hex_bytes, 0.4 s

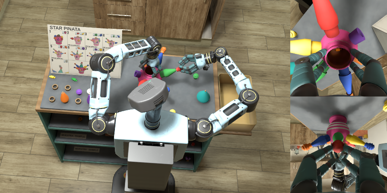R 263 1497 1123, -90 44 -4, 4 0 -100, 23, tips 19 -21 131, 19 18 131, -19 15 130, -19 -15 131. L 92 1534 1118, 0 100 1, -72 0 69, 53, tips 20 35 131, 19 -35 131, -19 -36 131, -19 35 131. Base. Camera 2566, 3 85 52, 100 -4 0

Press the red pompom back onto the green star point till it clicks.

8017FE820800800800EDF8008008008007F480180080780D8007F87FD800800800800800800A6E800800800800800800800800800800800800800800800
